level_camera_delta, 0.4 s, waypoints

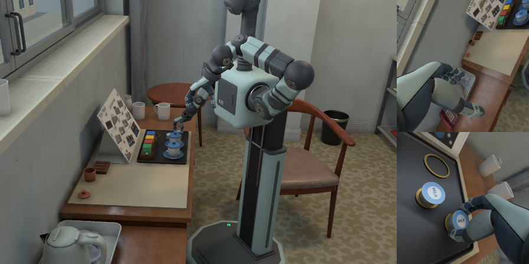R -74 1020 2184, 0 100 0, -70 0 71, 32, tips 12 16 104, 20 61 105, 6 61 106, -8 35 50. L 38 523 1353, 16 98 -6, 92 -18 -35, 70, tips 13 2 105, 17 -81 105, 3 -81 105, -11 -81 102. Base. Camera 1678, 2 42 91, 100 -4 0

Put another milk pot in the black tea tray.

R500500500500500500504t500498500i500503500m500502500r500500500 L500500500500500500501t500501500i500500500m500500500r500500500 B500500500
